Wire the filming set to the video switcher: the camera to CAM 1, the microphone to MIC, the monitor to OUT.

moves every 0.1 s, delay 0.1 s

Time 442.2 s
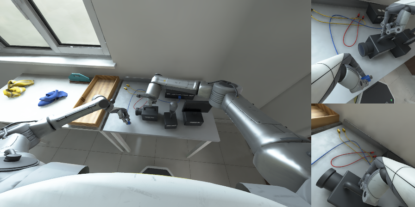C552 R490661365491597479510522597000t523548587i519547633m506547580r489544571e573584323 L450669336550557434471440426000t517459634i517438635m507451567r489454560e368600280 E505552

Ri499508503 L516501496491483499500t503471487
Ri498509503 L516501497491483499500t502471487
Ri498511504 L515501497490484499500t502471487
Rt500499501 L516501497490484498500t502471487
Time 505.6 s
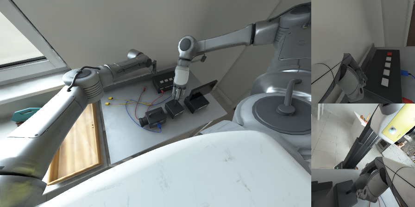C558 R532618341500600499474499403039t514523634i526576635m507580636r488571631e608536337 L498642406526596491459503409000t523452587i519448635m507453580r489457572e437571309 E477558

R488496516t503532490i497482495e484505511
R489497513t503532490e485505510
R491497510t503532490e488504508
R494499505t503532490e493504505
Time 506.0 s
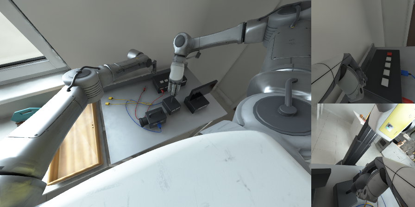C558 R528619348500600500473500404039t514523634i525576635m507580636r488571631e603537342 L498641406526596491459503409000t523452587i519448635m507453580r489457572e437571309 E477558

R497500502t502532490e494504504
R499501499t502532490e497501502
R500501498t502532490
R499499498t502532490
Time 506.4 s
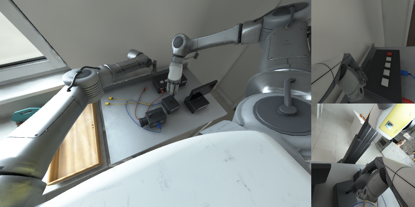C558 R527620349500600500473500404039t514523634i525576635m507580636r488571631e601538343 L498641406526596491459503409000t523452587i519448635m507453580r489457572e437570309 E477558

Rt502532490
R499497498t502532490
Rt502532490
R500501498t501525493i498486496m500491497r500499500 L499498496
Rt500509498i499495499m500497499
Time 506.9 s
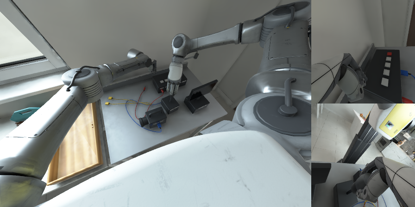C558 R527621349499600500473500404039t514523634i525576635m507580636r488571631e601538343 L498641406526596491459503409000t523452587i519448635m507453580r489457572e437571310 E477558

R499500498t500499500i500501500m500501500r500501500
hold
Ri500501500m500501500r500502500
Rt500501500i500501500m500501500r500502500
Rt500498500i500503500m500503500r500503500
Rt499494500i500507500m500506500r500509500
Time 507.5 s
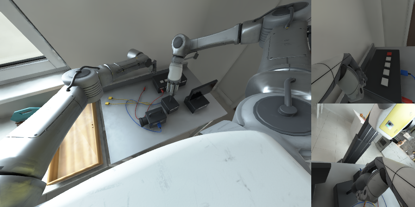C558 R527621350500600500473500404044t514520634i526578635m507582636r488573631e601539343 L498641406526596491459503409000t523452587i519448635m507453580r489457572e437571310 E477558

Rt498490499i500509500m500508500r500513500
Rt499491500i499510500m500510500r500514501
Rt499492500i499509500m500509500r500513500
Rm500505500
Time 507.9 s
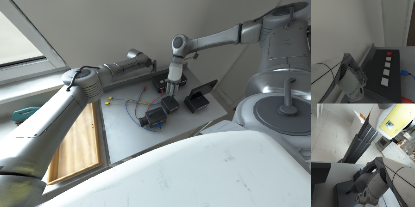C558 R527621350500600500473500404062t512511634i525588636m507591636r488586631e601539344 L498641406526596491459503409000t523452587i519448635m507453580r489457572e437571310 E477558

Rt500498500i500503500m500501500
Rm500499500
R500497499
R500486499
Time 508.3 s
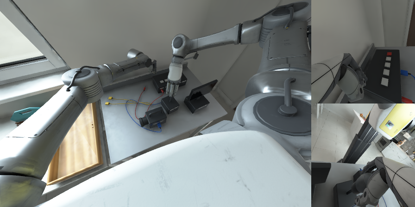C558 R527621350500600500473500404071t511507634i525594636m507595636r488594631e601539344 L498641406526596491459503409000t523452587i519448635m507453580r489457572e437571310 E477558

R499475498
R499469498
R500469498
R500468499
